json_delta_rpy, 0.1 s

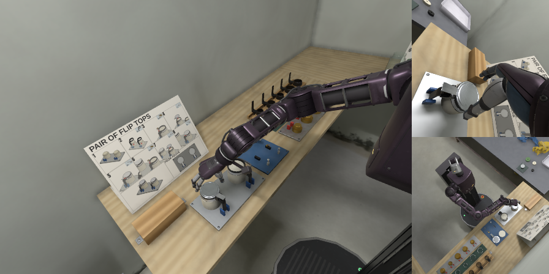R 484 202 920, 15 1 -99, 50 86 8, 80, tips 13 -7 104, 20 86 105, 5 85 105, -9 34 55, -18 34 49. Base. Camera 150 488 1512, 56 -51 -65, -74 -66 -12

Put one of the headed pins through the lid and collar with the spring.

{"arm": {"position": {"x": 0.1, "y": 0.2, "z": 1.6}, "little": {"little_x": -0.3, "little_y": -1.0, "little_z": 1.2}}}
